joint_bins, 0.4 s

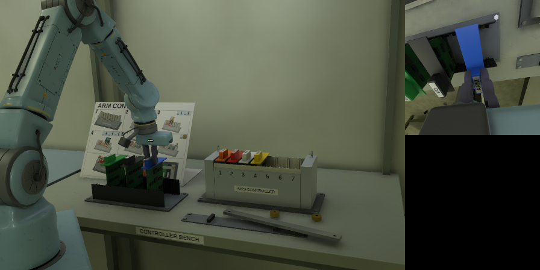R joints -49 32 -11 113 3 36 -25, 420 320 138, 6 7 -100, 71 -70 -1, 13. Torso joints 582. Camera 124 -851 482, 36 90 -23, 92 -38 -5

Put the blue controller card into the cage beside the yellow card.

128 127 128 128 127 130 128 0 128
